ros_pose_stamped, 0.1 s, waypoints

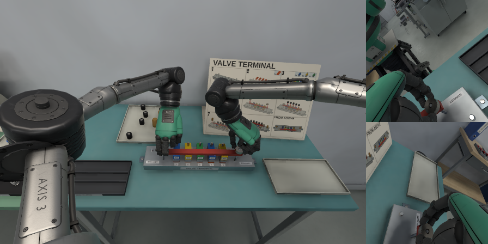R 482 -47 93, -1 0 -100, -33 -94 0, 18, tips 17 31 124, 23 61 124, 6 66 125, -10 40 58, -21 39 53. L 476 199 91, -2 -1 -100, 100 -4 -2, 18, tips 14 -31 124, 24 -67 126, 6 -60 124, -10 -41 57, -21 -41 52. Base. Camera 121 160 535, 73 -3 -68, -1 -100 4
right_pose: {position: {x: 0.4816, y: -0.0472, z: 0.0926}, orientation: {x: -0.986, y: 0.169, z: 0.003, w: 0.002}}
right_gripper: {position: 0.0178}
right_thumb: {thumb_x: 0.0170, thumb_y: 0.0307, thumb_z: 0.1236}
right_index: {index_x: 0.0231, index_y: 0.0606, index_z: 0.1240}
right_middle: {middle_x: 0.0059, middle_y: 0.0664, middle_z: 0.1251}
right_ring: {ring_x: -0.0097, ring_y: 0.0402, ring_z: 0.0576}
right_little: {little_x: -0.0210, little_y: 0.0391, little_z: 0.0525}
left_pose: {position: {x: 0.4765, y: 0.1985, z: 0.0912}, orientation: {x: -0.722, y: -0.692, z: 0.009, w: 0.005}}
left_gripper: {position: 0.0179}
left_thumb: {thumb_x: 0.0142, thumb_y: -0.0309, thumb_z: 0.1236}
left_index: {index_x: 0.0240, index_y: -0.0670, index_z: 0.1258}
left_middle: {middle_x: 0.0056, middle_y: -0.0605, middle_z: 0.1241}
left_ring: {ring_x: -0.0100, ring_y: -0.0409, ring_z: 0.0572}
left_little: {little_x: -0.0214, little_y: -0.0407, little_z: 0.0518}
base: {forward: 0.0000, left: 0.0000, turn_left: 0.000}

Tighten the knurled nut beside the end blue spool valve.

right_pose: {position: {x: 0.4782, y: -0.0468, z: 0.0932}, orientation: {x: -0.985, y: 0.171, z: 0.007, w: 0.004}}
right_gripper: {position: 0.0007}
right_thumb: {thumb_x: 0.0180, thumb_y: 0.0407, thumb_z: 0.1206}
right_index: {index_x: 0.0231, index_y: 0.0586, index_z: 0.1230}
right_middle: {middle_x: 0.0059, middle_y: 0.0594, middle_z: 0.1221}
right_ring: {ring_x: -0.0098, ring_y: 0.0406, ring_z: 0.0568}
right_little: {little_x: -0.0210, little_y: 0.0401, little_z: 0.0525}
left_pose: {position: {x: 0.4757, y: 0.2025, z: 0.0912}, orientation: {x: -0.722, y: -0.692, z: 0.006, w: 0.006}}
left_gripper: {position: 0.0007}
left_thumb: {thumb_x: 0.0132, thumb_y: -0.0389, thumb_z: 0.1216}
left_index: {index_x: 0.0230, index_y: -0.0590, index_z: 0.1238}
left_middle: {middle_x: 0.0056, middle_y: -0.0595, middle_z: 0.1242}
left_ring: {ring_x: -0.0104, ring_y: -0.0413, ring_z: 0.0566}
left_little: {little_x: -0.0213, little_y: -0.0414, little_z: 0.0514}
base: {forward: -0.0006, left: -0.0002, turn_left: 0.000}
